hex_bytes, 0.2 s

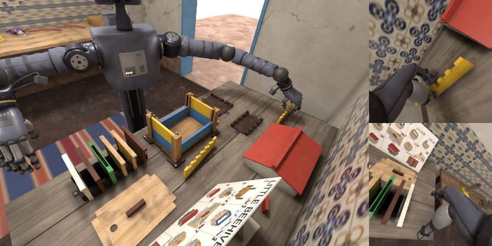R -422 412 309, 0 100 0, 49 0 -87, 96, tips 15 -12 123, 21 106 124, 4 106 125, -13 107 122, -28 104 102. L 619 565 768, 24 94 25, -71 0 70, 22, tips 15 -29 124, 24 -66 126, 6 -65 125, -10 -40 66, -21 -39 59. Base. Camera 635, 3 67 74, 100 -4 0

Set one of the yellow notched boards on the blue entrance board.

80080080080080080000080080080080080080080080080080080080080080080082B800884800800800C52800800800800800800800800800800800800800800800800800800
